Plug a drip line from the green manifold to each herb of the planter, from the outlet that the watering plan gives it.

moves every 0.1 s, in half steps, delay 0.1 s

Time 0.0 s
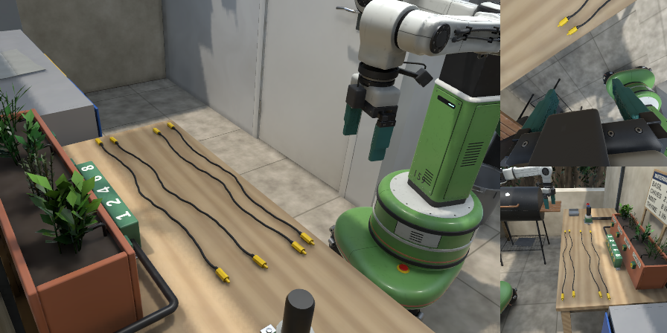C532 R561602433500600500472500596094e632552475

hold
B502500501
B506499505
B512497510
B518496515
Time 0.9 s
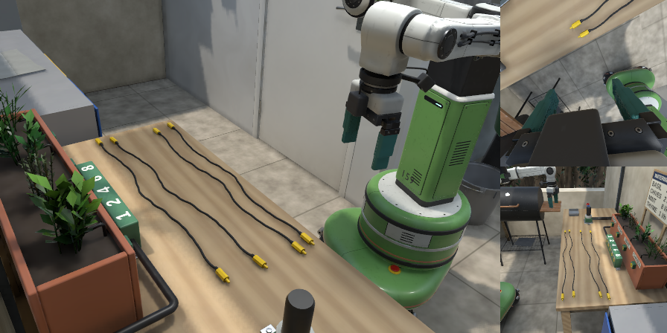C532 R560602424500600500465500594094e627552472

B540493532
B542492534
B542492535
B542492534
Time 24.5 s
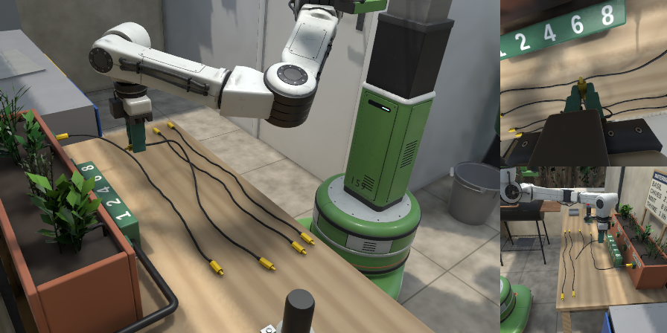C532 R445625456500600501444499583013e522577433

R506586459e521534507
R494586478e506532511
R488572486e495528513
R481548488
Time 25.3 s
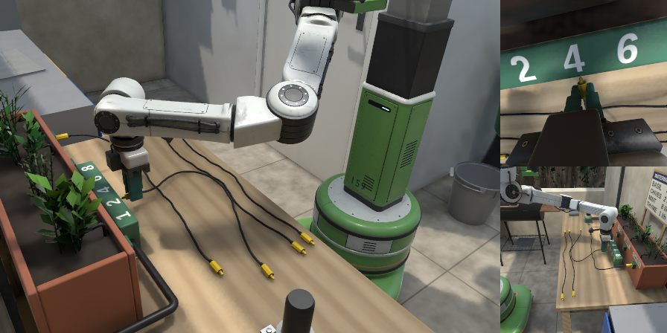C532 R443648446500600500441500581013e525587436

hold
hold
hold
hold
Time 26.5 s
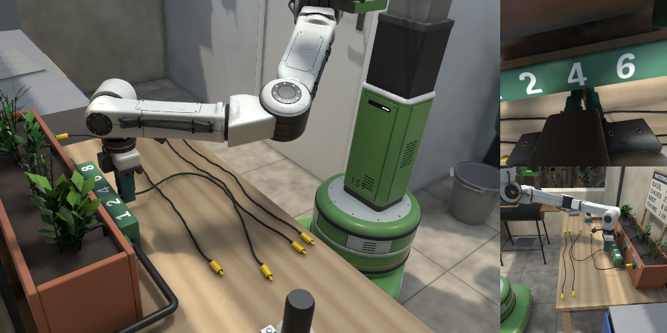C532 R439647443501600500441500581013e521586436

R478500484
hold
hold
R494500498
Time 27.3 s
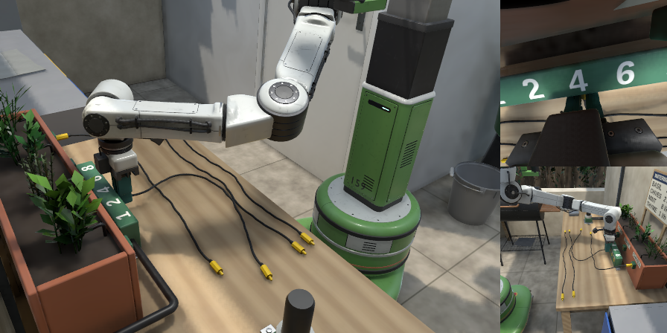C532 R438647442500600499441500581013e520586437

R501498503
R500498500503500499514
hold
R500500500500500500500
hold
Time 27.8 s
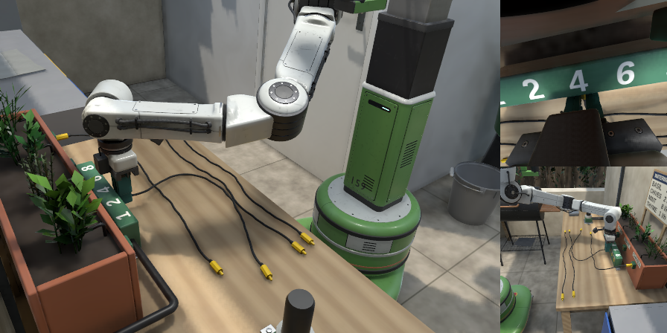C532 R438647443500600500441500581016e520586437

hold
hold
R500496500
R503480503
R507460503500496500500e505478489
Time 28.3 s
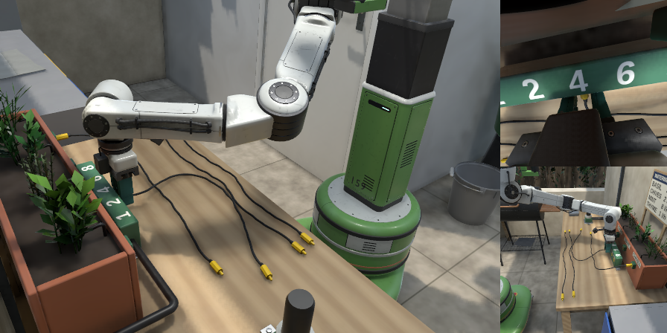C532 R438647442500600500441500581027e520586437

R514440502500480500500e512474486
R524430499500460500500e521476485
R536426491500446500500e533476483
R549430482500438500500
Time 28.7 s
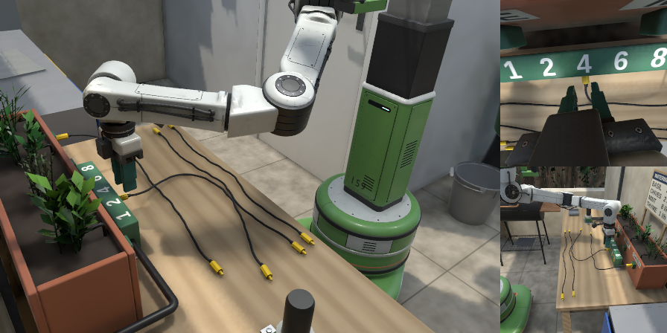C532 R441636443500600500430500571027e523581434

R560444466500436500500
R565462454501436498500e563482485
R566480445503436499500e567474485
R568490442500436500500e569484490
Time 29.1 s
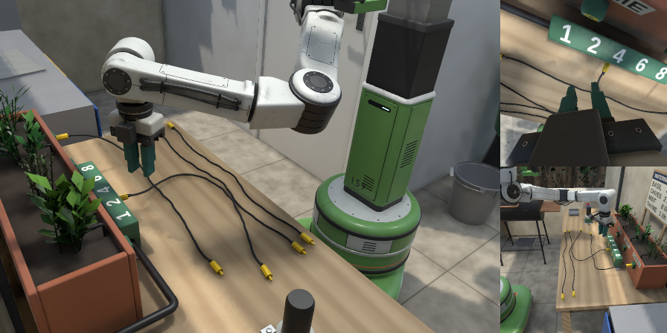C532 R452624436500600500405500532027e534578431

R569498438500436500500e566502497
R568500437500436500500e562508502
R568502437500436500500e559508505
R569504438500438500500e556508506
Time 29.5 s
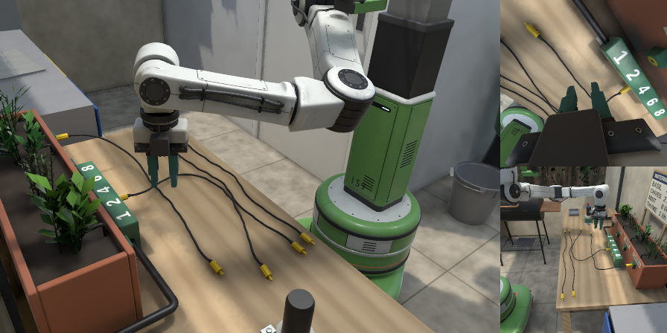C532 R467623423500600500401500486027e548577430

R569512438500442500500
R569524438500450500500
R566544441500470500500
R561560448
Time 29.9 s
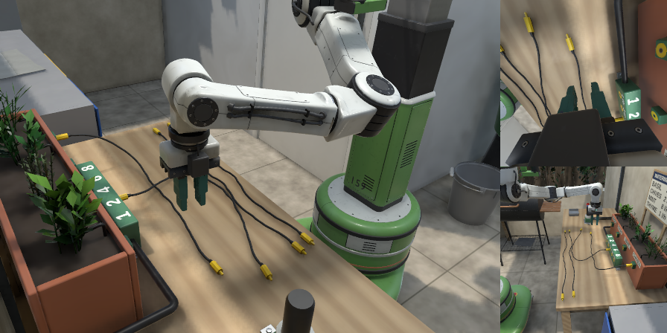C532 R481626410500600500416500446027e560580432

R546558463e527520513
R527546477e516512509
R511526489
hold
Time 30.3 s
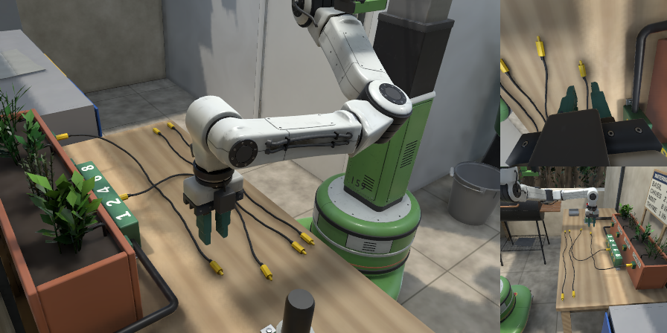C532 R491637401500600500418500442027e567584435

hold
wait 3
R499498502
hold
hold
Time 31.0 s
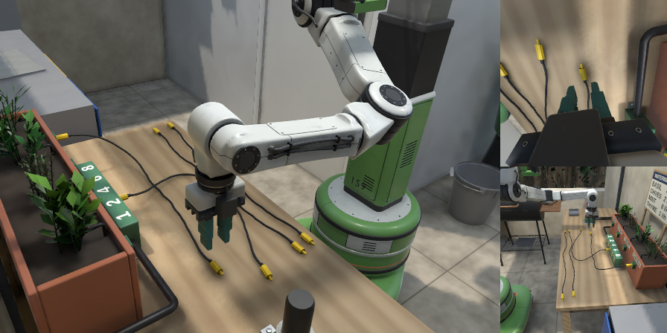C532 R491639401500600500418500442027e567585435

hold
R498520499501498498500
R498542499
R498562499500498500500
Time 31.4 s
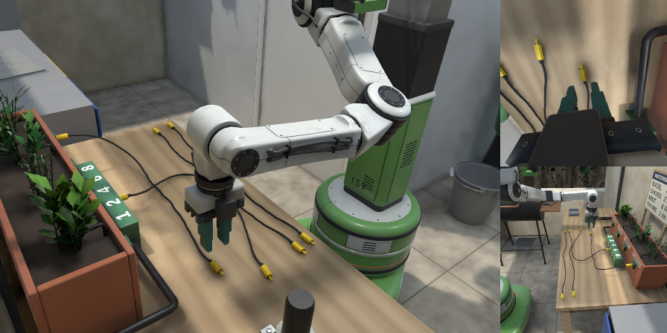C532 R491641401500600500419500442027e566585435

R501568498500496500500
R500560500e496522509
R500542500
R500520500
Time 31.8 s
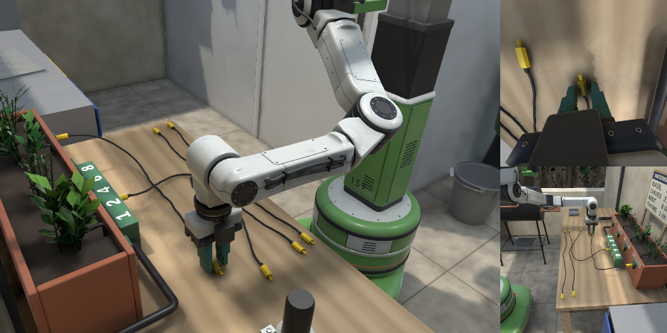C532 R491654401500600501420501440027e565591437

hold
R500504500499500502474
hold
hold
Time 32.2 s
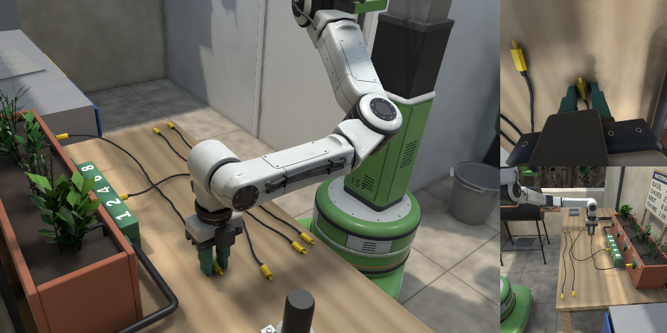C532 R491656400500600500420500440027e565592438

hold
hold
hold
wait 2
R497482501
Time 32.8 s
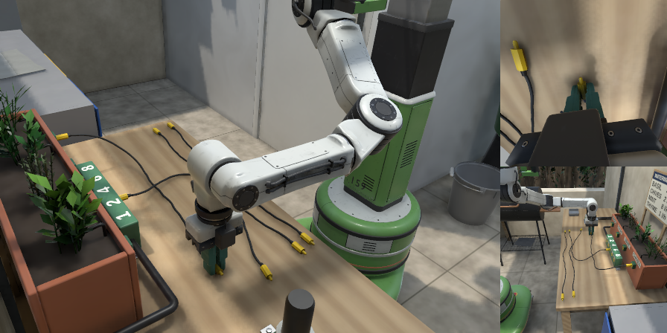C532 R491656400500600500420500440013e565592438

R497458501500504500500
R496432505500522500500
R491420511500544500500
R483414519500558500500e499446478
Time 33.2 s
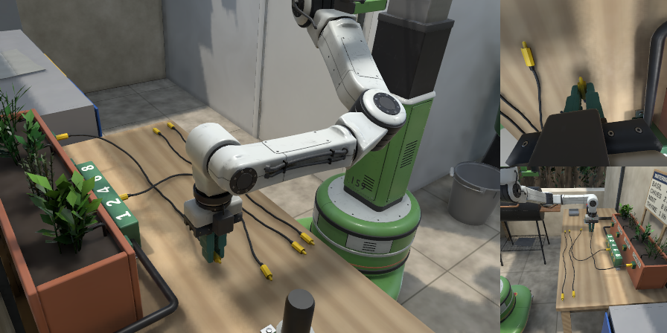C532 R490646401500600500414500449013e565589436

R476414527500564500500
R469422539501568498500
R458432548501568498500
R450446557500568500500
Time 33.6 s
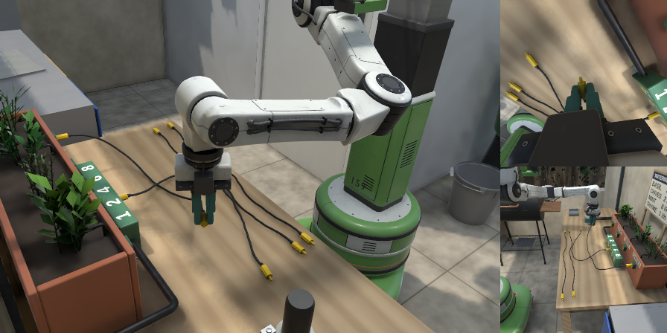C532 R485629408500600500400500495013e564579432

R443460563502566501500e462472486
R441478568502566501500e451478488
R438488570500568500500e447486491
R438500571500568500500e441496495
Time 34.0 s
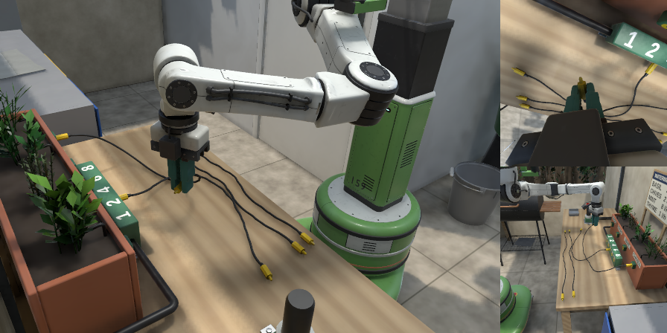C532 R473621421500600500410500543013e556573429

R438508570500564500500e441498497
R440526561500554500500
R444546550500540500500
R456570533502520501500
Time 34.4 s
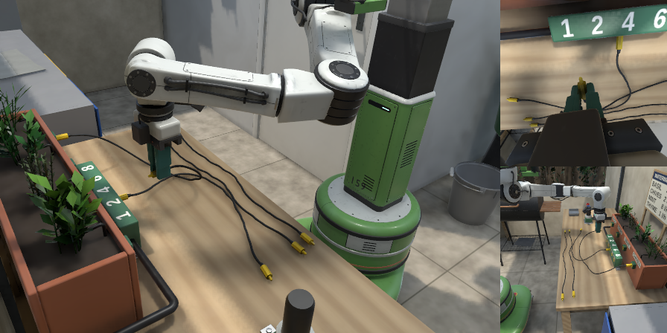C532 R460625435500600500436500577013e543573429

R467586517
R478584501e481538514
R481572494e485526511
R482548486497500501500
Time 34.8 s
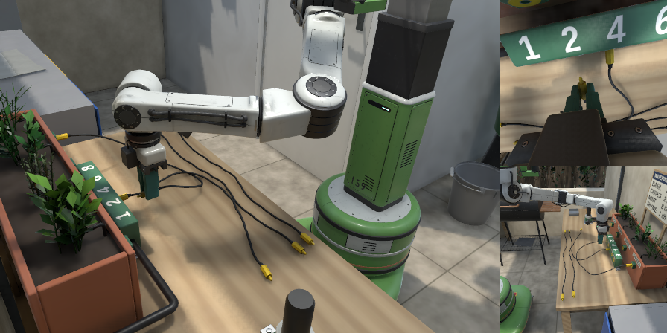C532 R453642438500600501441500580013e536581431

R480528485
R487510490
R495502496500500500500
hold
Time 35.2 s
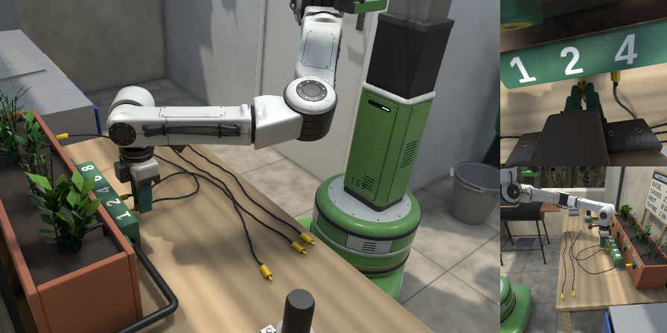C532 R450648436500600500441500581013e532583433

hold
R493498495
R489496491
R487496490
R489498491
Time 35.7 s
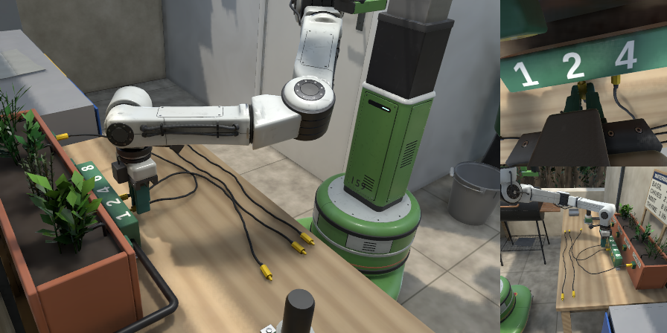C532 R449647435500600500441500581013e531583433

R487500490
R483500489
R480498485
R478498484
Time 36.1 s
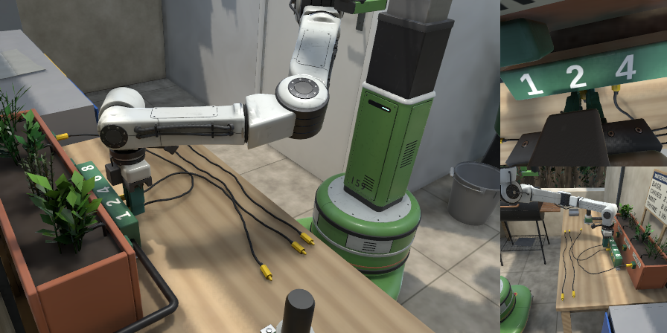C532 R446647433501600500441500581013e528583433

hold
hold
R495498496
R504498502
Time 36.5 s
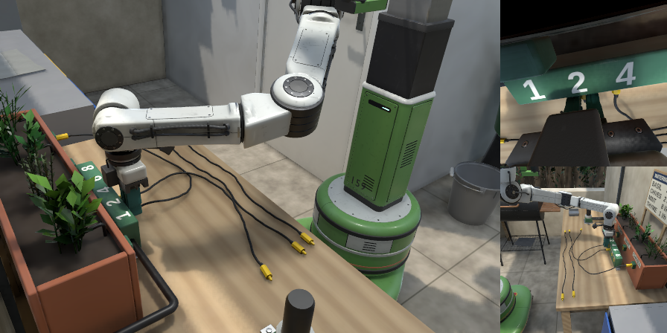C532 R445647432502600501441500581013e526582434

R505498504
hold
hold
R501498503
R498498499502500501514
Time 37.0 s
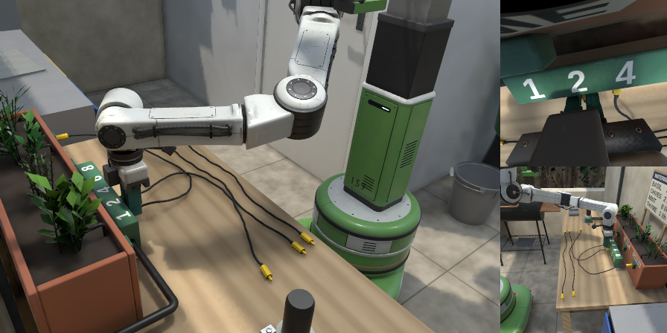C532 R445647432500600499441500581013e528583433

hold
R500498500500500500500
hold
hold
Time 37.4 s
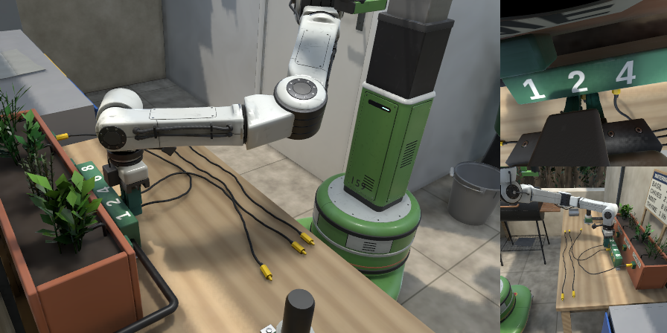C532 R445647432500600500441500581017e528583434

hold
R500496500
R501480503
R506458507500504500500
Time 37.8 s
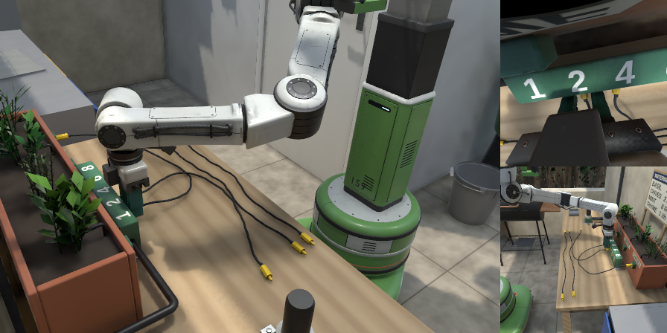C532 R445647432500600500441500581027e528583433

R512434518500518500500e511460485
R513416536500534500500
R510414563500546500500
R506426589501554498500
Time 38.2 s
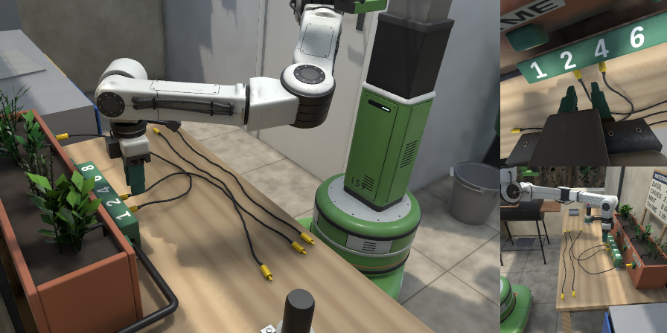C532 R447632437500600500455500589027e530576431

R500452608501556498500
R491476620500556500500e461488505
R487492625500556500500e448494511
R487496625501556498500e439498516
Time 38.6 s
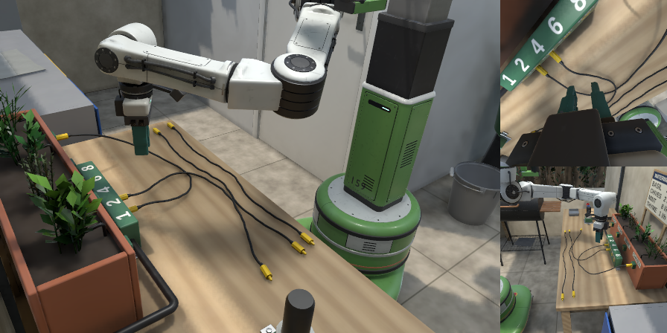C532 R447623461500600499495501600027e525571431

R487500625503554499500e432500522
R485500624502554501500
R485500624500554500500
R485500624500556500500
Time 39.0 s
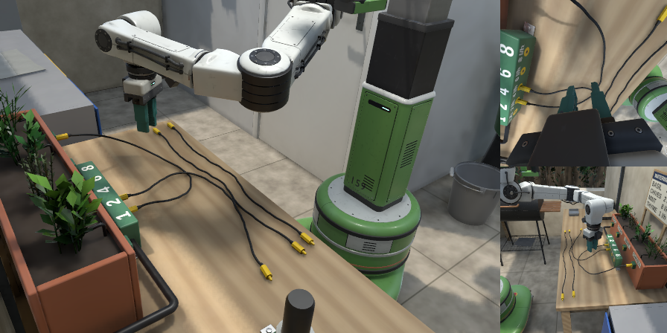C532 R444623487500600500535500594027e511571435

R487500625500556500500
R487502625502554501500e411496558
R485512624502546501500e415502562
R485526618500536500500e422512567
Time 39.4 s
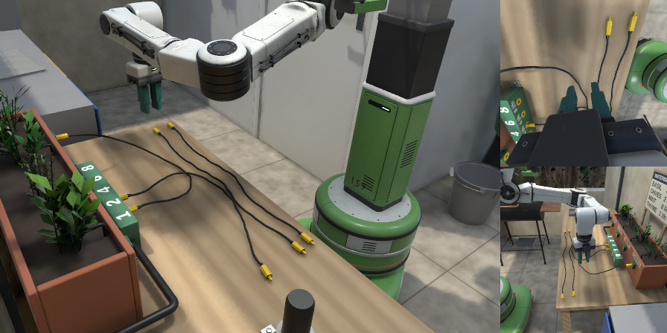C532 R441624513500600500569500573027e492571446

R489544604500522500500e435524568
R492558586e453534560
R495558559e473534543
R498546536
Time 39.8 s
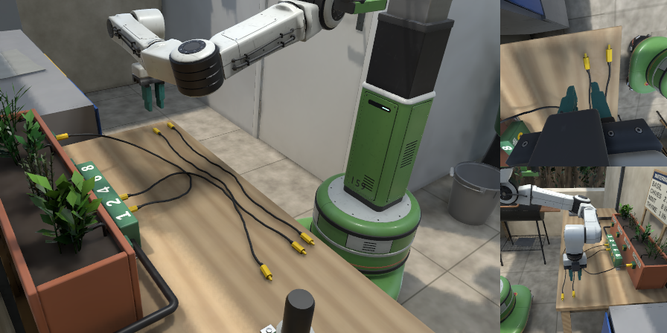C532 R439634534500600500578500563027e478575460

R498526514
hold
hold
hold
hold
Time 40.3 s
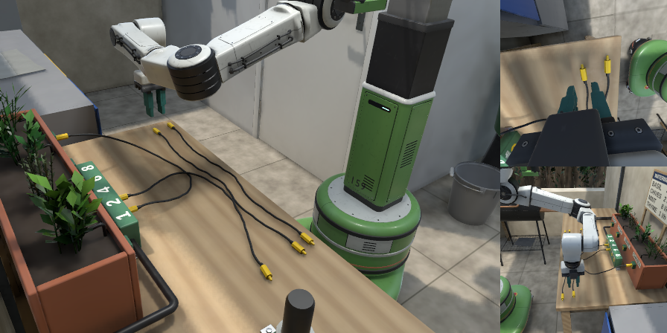C532 R439639537500600500578500563027e477579463

hold
hold
hold
R502500501
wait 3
R501518498
R503540499500502500500
R502560501
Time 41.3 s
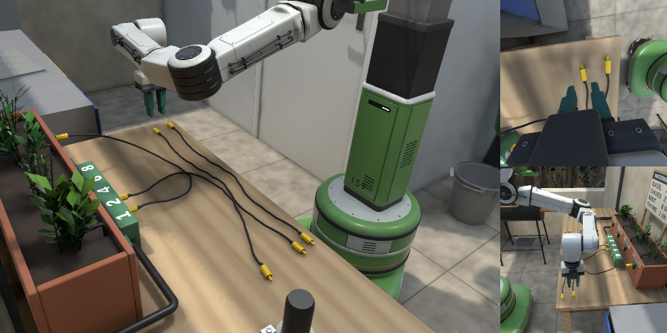C532 R439640537500600500578500563027e477580463

R499568502500504500500
R500560500e506524507
R500542500
R500520500
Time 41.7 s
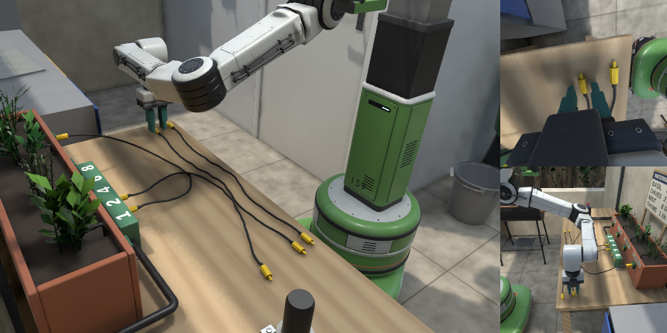C532 R439653537500600500579500561027e479586465

hold
hold
R502500501500500500473
hold
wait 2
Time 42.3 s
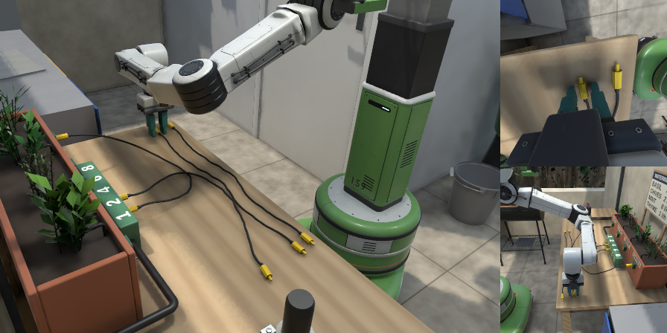C532 R439656537500600500579500561027e479587465

hold
hold
hold
hold
R499480497
